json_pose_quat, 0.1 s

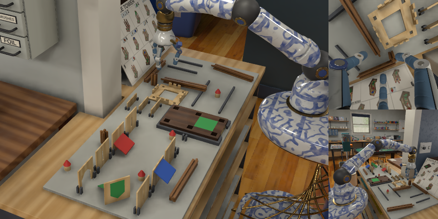R 646 28 117, 0 -1 -100, 85 53 0, 70, tips 0 -49 147, 35 20 147, -35 20 147. Base. Camera 37 1525 991, 30 -77 -57, -92 -40 4
{"arm": {"position": [0.646, 0.028, 0.117], "rotation": [0.001, 0.483, 0.875, -0.003], "gripper": 0.070, "thumb": [0.000, -0.049, 0.147], "index": [0.035, 0.020, 0.147], "middle": [-0.035, 0.020, 0.147]}, "base": [0.000, 0.000, 0.000]}

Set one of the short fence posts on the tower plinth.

{"arm": {"position": [0.670, 0.037, 0.093], "rotation": [0.002, 0.517, 0.856, 0.001], "gripper": 0.059, "thumb": [0.000, -0.037, 0.147], "index": [0.032, 0.018, 0.147], "middle": [-0.031, 0.018, 0.147]}}
